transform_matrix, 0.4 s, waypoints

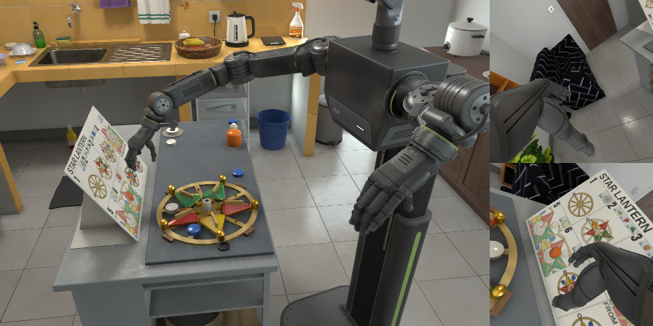R 638 -360 133, 0 0 -100, 92 39 0, 62, tips 13 2 104, 20 77 105, 5 76 105, -8 34 55, -18 33 50. L 358 431 426, 0 0 -100, -100 0 0, 81, tips 13 10 103, 18 -89 104, 3 -90 105, -11 -90 102, -24 -88 86. Base. Camera 740 825 830, -31 -80 -52, -93 36 0
right matrix: -0.390 0.921 -0.002 0.638 0.921 0.390 0.005 -0.360 0.005 0.000 -1.000 0.133; gripper: 0.062; thumb: 0.013 0.002 0.104; index: 0.020 0.077 0.105; middle: 0.005 0.076 0.105; ring: -0.008 0.034 0.055; little: -0.018 0.033 0.050
left matrix: 0.001 -1.000 -0.002 0.358 -1.000 -0.001 0.000 0.431 0.000 0.002 -1.000 0.426; gripper: 0.081; thumb: 0.013 0.010 0.103; index: 0.018 -0.089 0.104; middle: 0.003 -0.090 0.105; ring: -0.011 -0.090 0.102; little: -0.024 -0.088 0.086
base: 0.000 0.000 0.000

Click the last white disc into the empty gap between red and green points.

right matrix: -0.345 0.938 0.005 0.641 0.938 0.345 -0.004 -0.366 -0.005 0.003 -1.000 0.130; thumb: 0.013 0.001 0.104
